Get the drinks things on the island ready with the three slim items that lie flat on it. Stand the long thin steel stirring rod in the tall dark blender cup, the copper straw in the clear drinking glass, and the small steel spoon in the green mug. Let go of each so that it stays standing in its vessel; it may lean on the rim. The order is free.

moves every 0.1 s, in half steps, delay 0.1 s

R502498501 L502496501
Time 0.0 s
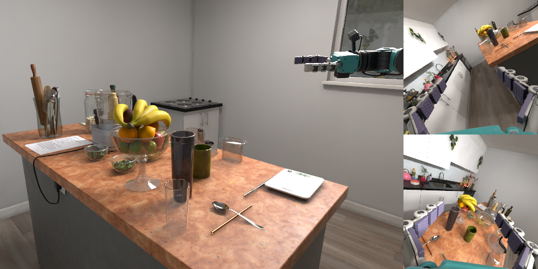C515 R578500468401507509508483598116e672446377 L609559268420507560558536573116e691480283

R502502501e502506499 L502502501
R502514501e502516499 L502514501e499518498
R503532503e501532502 L502532501e498536499
R501550504e498544507 L501550502e497552497
R501562502e497550511 L501560502e496564495
R501564502e498554509 L501562502e496564495
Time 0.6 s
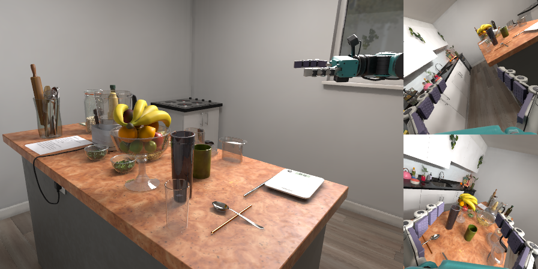C515 R578505468401507509508483598116e671451379 L610565268420507560558536573116e691487282

R502558501e501556502 L502556501e499560498
R503554503e500556500 L502554501e499558498
R503552503e501556498 L502552501e500556500
R502552501e501556498 L502550501e500556500
R502550501e503558495 L501550502e500554500
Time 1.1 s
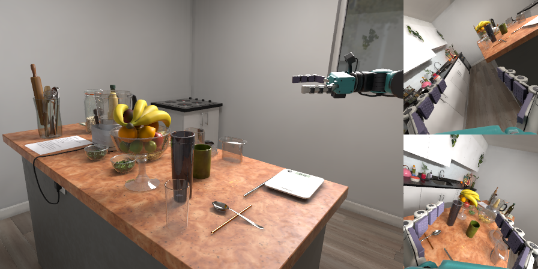C515 R578518468401507509508483598116e671462379 L610577268420507560558536573116e690499282

R502544501e505560488 L501542502e501548504
R502528501e506550486 L501528502e502536506
L502512501
hold
L502498501
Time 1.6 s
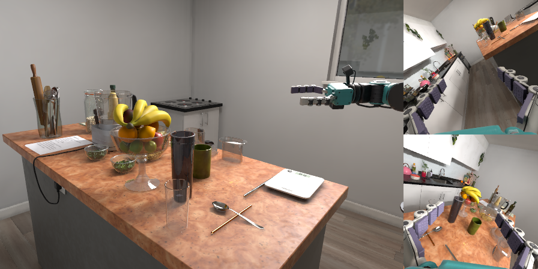C515 R578524468401507509508483598116e672471377 L609584268420507560558536573116e691505283

hold
hold
R489504503507498496460
R476508503516496489460
R459516504526494482460
R448522501532492476500
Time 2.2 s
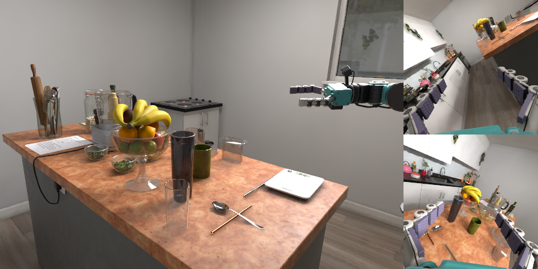C515 R576525468401510508506478597110e673470379 L610584268420507560558536573116e691505283

R441526499538490474460
R438528496539490471460
R439530493539488471468
R443532490541486471500
R447534489542486473500
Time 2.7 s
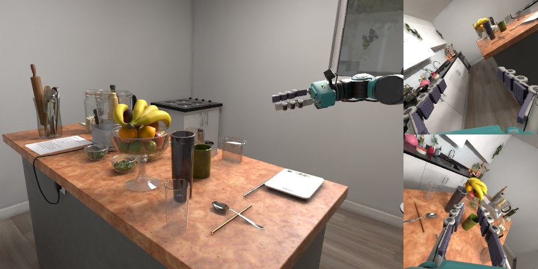C515 R563531467404526506493454589028e675469386 L609584268420507560558536573116e691505283

R448534486542484473500
R451536483540482473500
R452536481540482473500
R456538478540480473500
R459538475540480473500
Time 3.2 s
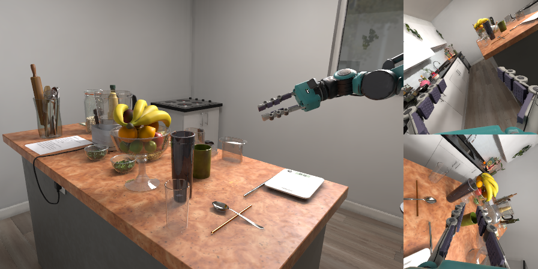C515 R553539464410542505473434570028e674467393 L609584268420507560558536573116e691505283

R461540474538478474500
R465542473538478474500
R467542472539478476500
R469544472539476476500
R472544469537476476500
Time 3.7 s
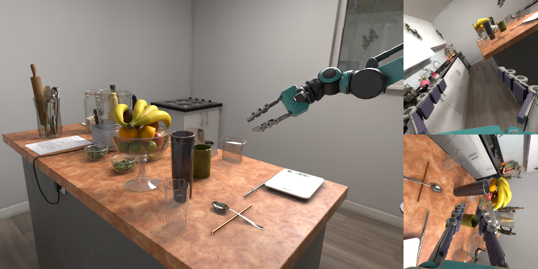C515 R544548458418557506452425545028e671466400 L609584268420507560558536573116e691505283

R474546468536474474500
R477548465536474474500
R481548464536474474500
R483550463536474474500
R487552464534472475500
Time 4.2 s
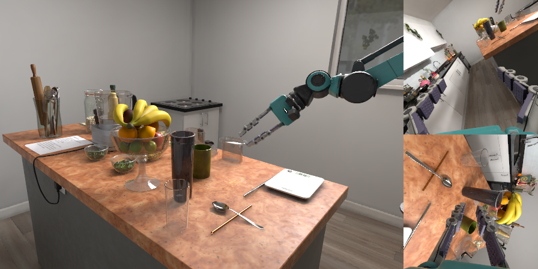C515 R539558452428568509433427516028e665465405 L609584268420507560558536573116e691505283

R489552464534472475500
R493554462534470475500
R495554462534470475500
R499556461532470476500
R502558460532470474500
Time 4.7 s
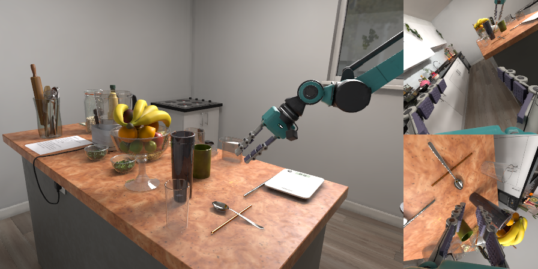C515 R536570444438577513422440484028e656465408 L609584268420507560558536573116e691505283

R504560459532470474500
R506560458532470474500
R511562459532468474500
R515564458530468474500
R517564459529468472500
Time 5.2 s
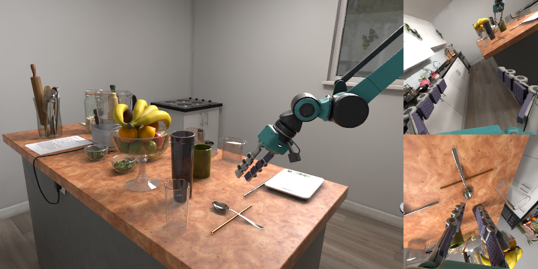C515 R537583436449584519419461456028e645467409 L609584268420507560558536573116e691505283

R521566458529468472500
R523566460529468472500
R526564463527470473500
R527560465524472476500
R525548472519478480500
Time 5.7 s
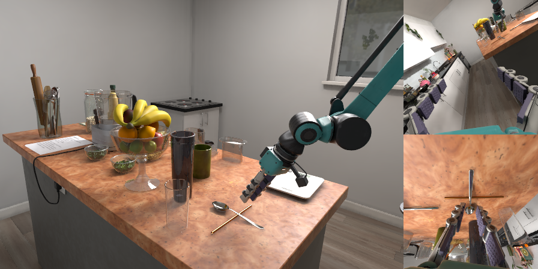C515 R541597427460587527427487433028e632470407 L609584268420507560558536573116e691505283

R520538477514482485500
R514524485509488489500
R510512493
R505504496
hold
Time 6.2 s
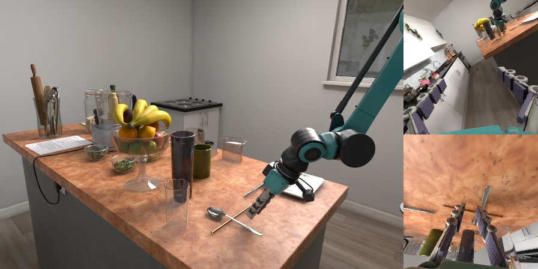C515 R544604424465588531433499426028e626473405 L609584268420507560558536573116e691505283

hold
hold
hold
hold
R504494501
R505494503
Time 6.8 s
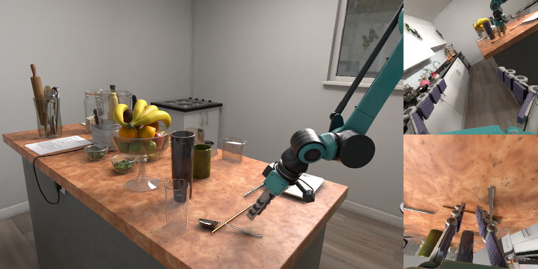C515 R544604423465588531433500425028e626473405 L609584268420507560558536573116e691505283

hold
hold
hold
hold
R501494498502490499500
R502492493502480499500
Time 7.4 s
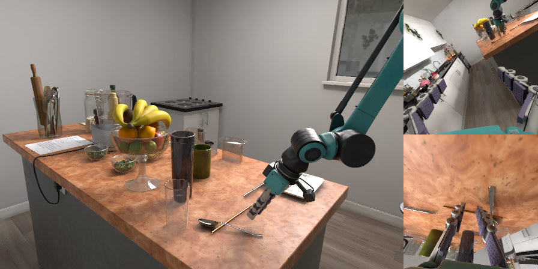C515 R544603424465588531434500425028e627472406 L609584268420507560558536573116e691505283

R500488485500466500500
R497486478500456500500
R493486469500450500500
R488494462501450502500
R483514457501462502500
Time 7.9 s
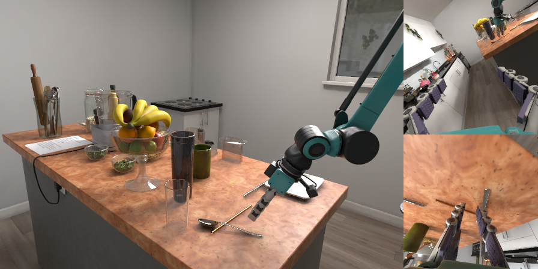C515 R543602419458588520458501409028e630471406 L609584268420507560558536573116e691505283

R478534456500474500500
R480542468500486500500
R484540482
R491528492
R498518499
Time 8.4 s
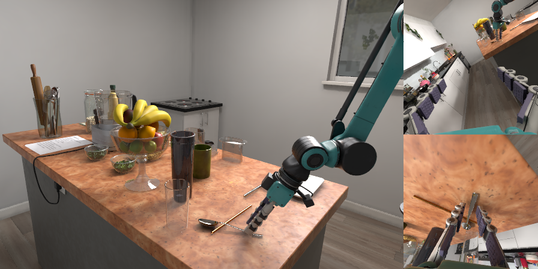C515 R539609413455588515469501405028e620475405 L609584268420507560558536573116e691505283

hold
hold
hold
R501500502500500500490
R501500502500500500490
R501500502500500500490
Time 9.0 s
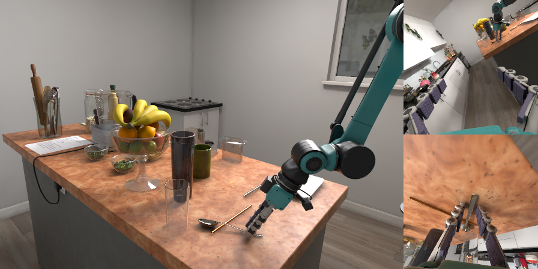C515 R538610413455588515469500405026e619476405 L610584268420507560558536573116e691505283

R501500502499500498490
R501500504499500498491
R501500504500500500491
R503500503502500499491
R502498501502500499494
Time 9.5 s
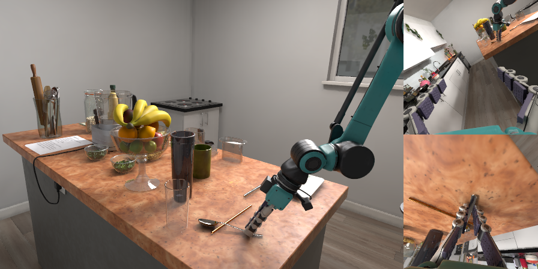C515 R539610413455588515469500405011e619476405 L610584268420507560558536573116e691505283

R501498502500500500495
R502498501500500500495
hold
hold
hold
